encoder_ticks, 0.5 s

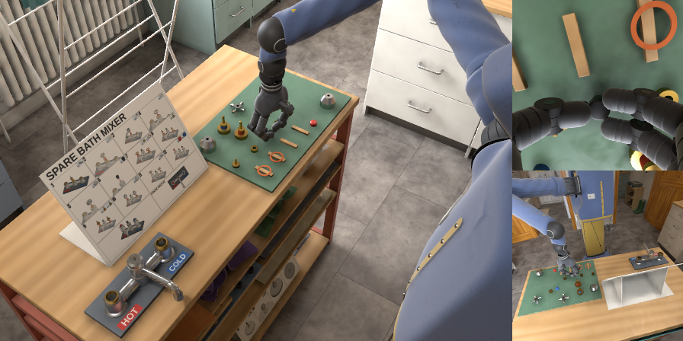R joints 111 51 -125 107 -69 7 75, 721 -381 33, -1 0 -100, 37 93 0, 9, tips 0 -17 158, 15 14 160, -15 14 160. Torso joints 688. Base. Camera 175 694 1192, 33 -58 -74, -88 -48 -1
3307,2633,627,3271,1265,2124,2901,9,0,-17,158,15,14,160,-15,14,160,688,0,0,2048

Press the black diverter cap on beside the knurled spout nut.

3331,2544,677,3294,1237,2170,3013,0,0,-12,156,15,9,158,-15,11,158,688,0,0,2048
